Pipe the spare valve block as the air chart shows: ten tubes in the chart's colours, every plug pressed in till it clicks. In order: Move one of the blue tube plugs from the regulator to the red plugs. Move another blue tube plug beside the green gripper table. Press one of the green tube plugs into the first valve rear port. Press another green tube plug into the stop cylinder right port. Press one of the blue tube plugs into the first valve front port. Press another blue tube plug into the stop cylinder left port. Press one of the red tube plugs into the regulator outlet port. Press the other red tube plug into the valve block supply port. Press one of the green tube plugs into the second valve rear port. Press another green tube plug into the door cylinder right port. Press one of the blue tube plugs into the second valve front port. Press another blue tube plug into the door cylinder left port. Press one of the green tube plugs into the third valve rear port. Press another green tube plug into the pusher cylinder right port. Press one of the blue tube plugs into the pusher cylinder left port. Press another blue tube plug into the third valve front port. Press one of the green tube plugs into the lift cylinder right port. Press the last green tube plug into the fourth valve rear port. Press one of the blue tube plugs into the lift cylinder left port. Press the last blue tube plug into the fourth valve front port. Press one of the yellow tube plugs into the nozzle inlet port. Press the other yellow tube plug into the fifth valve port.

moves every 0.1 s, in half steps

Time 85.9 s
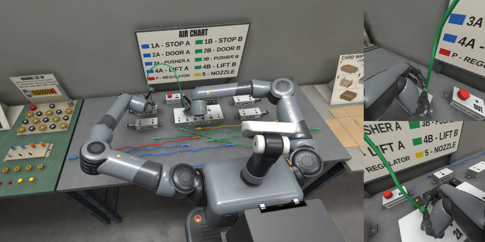C550 R498699437441576527561520577000t513535606i525556610m506546563r486543556e596634399 L449694448549574546576489436001t517467608i525444610m506454563r486457557e426636327

hold
hold
L500500502
L498500506
L495500508
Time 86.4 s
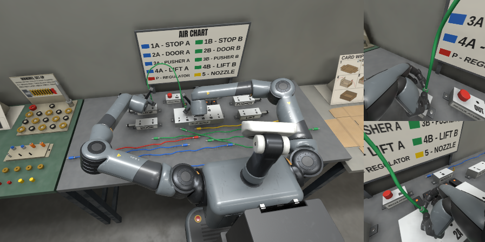C550 R498699437441576527561520577000t513535606i525556610m506546563r486543556e595634399 L449694449549575545576489436001t517467608i525444610m506454563r486457557e426636327

L496502506
L498502502
L500504500500500502500
L500504500
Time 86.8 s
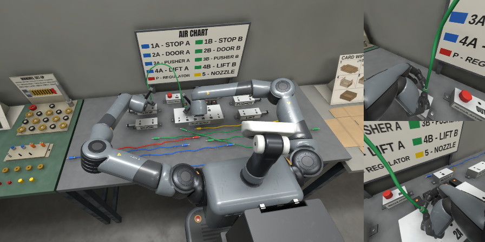C550 R498699437441576527561520577000t513535606i525556610m506546563r486543556e595634399 L448695449548575545576489436001t517467608i525444610m506454563r486457557e426636328

L500504500
L500504500
hold
L500504500
L500506500
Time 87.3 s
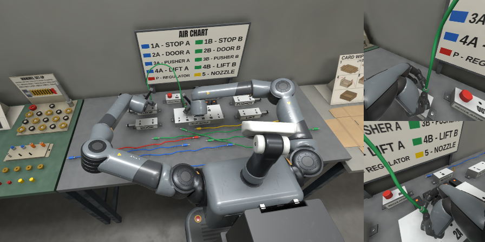C550 R499699437441576527561520577000t513535606i525556610m506546563r486543556e595634399 L448696450548575546576490436001t517467608i525444610m506454563r486457557e426636328

L500500500t503487494i499513491
Lt503485492i499515489
hold
hold
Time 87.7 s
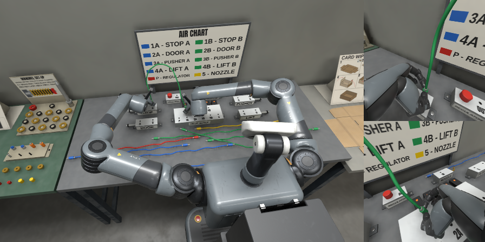C550 R498699437441576527561520577000t513535606i525556610m506546563r486543556e595634399 L448696450548575545576489436001t517467608i525444610m506454563r486457557e426636328

hold
hold
L500496500t503487494i499513491
L500492500t503489495i499512492
L502490500
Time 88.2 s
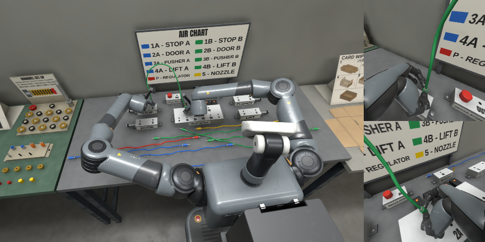C550 R498699437441576527561520577000t513535606i525556610m506546563r486543556e595634399 L448695450548575545576489436001t517467608i525444610m506454563r486457557e426636328

L502492500
hold
hold
hold
